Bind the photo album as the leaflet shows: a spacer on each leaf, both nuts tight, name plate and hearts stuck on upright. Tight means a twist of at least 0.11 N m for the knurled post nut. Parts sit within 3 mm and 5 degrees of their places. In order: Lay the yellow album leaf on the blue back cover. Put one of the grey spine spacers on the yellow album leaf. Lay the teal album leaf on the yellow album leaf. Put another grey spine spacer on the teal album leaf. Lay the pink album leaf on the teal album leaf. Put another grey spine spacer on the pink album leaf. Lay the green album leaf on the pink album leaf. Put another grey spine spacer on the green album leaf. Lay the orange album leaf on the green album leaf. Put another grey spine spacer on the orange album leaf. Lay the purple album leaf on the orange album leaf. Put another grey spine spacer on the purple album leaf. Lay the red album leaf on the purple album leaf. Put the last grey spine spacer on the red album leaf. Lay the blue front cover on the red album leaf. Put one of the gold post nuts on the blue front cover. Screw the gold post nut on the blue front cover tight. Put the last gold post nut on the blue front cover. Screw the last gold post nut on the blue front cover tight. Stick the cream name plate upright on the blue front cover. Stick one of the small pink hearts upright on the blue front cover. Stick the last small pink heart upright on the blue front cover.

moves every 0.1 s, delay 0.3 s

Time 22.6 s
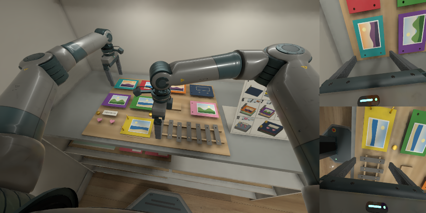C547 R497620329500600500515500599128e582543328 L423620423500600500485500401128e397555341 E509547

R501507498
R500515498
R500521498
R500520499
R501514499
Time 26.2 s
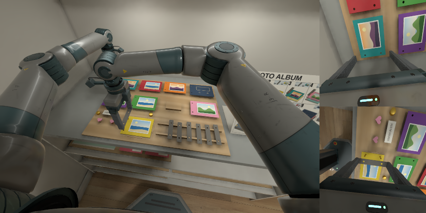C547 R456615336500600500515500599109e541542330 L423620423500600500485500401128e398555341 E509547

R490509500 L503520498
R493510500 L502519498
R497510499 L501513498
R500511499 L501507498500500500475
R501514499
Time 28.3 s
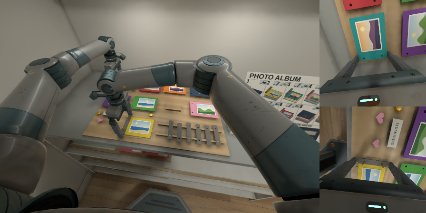C547 R452630336500600500516500599128e537552330 L423629423500600500485500401110e398559341 E509547

R508472498 L506475486
R521462496 L512471468
R539465493 L519475449e460491481
R558476491 L524483435500500499500
R571489489 L527489427
R578496488e575496500 L529494423
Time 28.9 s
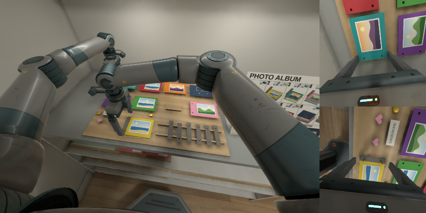C547 R455624336500600500516500599128e539547330 L425623419499600500485500401110e394557339 E509547

R580500488e578496495 L530495422
R581502487 L529495421
R582503487 L529496421e481500486
R582502487 L529496421
R582502487 L530496421
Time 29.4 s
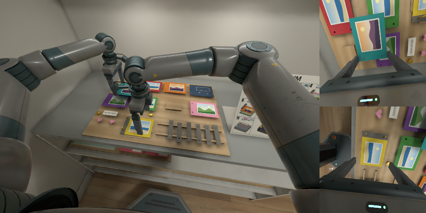C547 R481617333499600501516499599128e566542331 L435618393500600502485502401110e377554330 E509547

R582503487 L530496421
R582503487 L529496423
R581503487 L527497426498501500500
R581503487e574502454 L524498435
R581503487 L519498448
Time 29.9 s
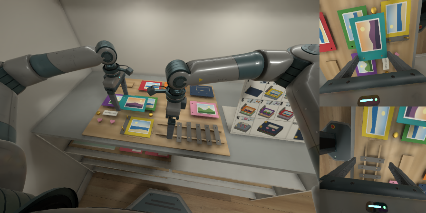C547 R509618329499600501516499599128e598542323 L445617366500600501485501401110e370554325 E509547

R579502488 L513498464
R576502488
R566502489499500499500 L504499490
R552502491
R535501494
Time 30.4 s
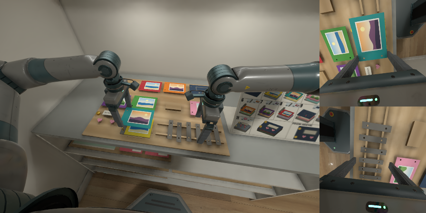C547 R542619325499600501516499599128e628544305 L454616340500600501485501401110e371554326 E509547

R519500497
hold
R503499499
hold
hold
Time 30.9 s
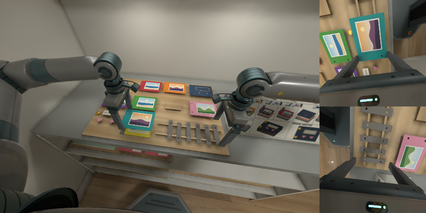C547 R564620322500600500515500599128e642546288 L456616337500600500485500401110e372554327 E509547

hold
hold
hold
R499499499 L500498498
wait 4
R499508500500499500500e499501502 L495503499500500499500
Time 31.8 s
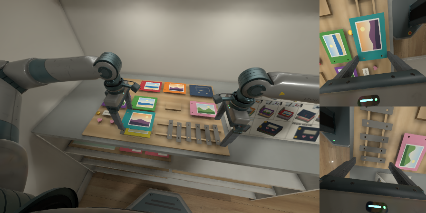C547 R565620321500600500515500599128e643546288 L456616337500600500485500401110e372554327 E509547

R498516500 L491507499
R498521500 L491510499
R498520500 L494511499
R499515499 L497511499
R500509499501500500475 L499512499
L499514499
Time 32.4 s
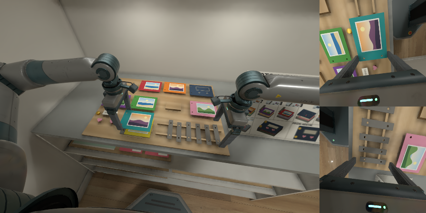C547 R565623322500600500515500599128e642547289 L454617337500600500485500401110e369555325 E509547

R500501499 L500516499e501506500
L500518499
L500518499
R500500499500500500491 L500516499
L500511499
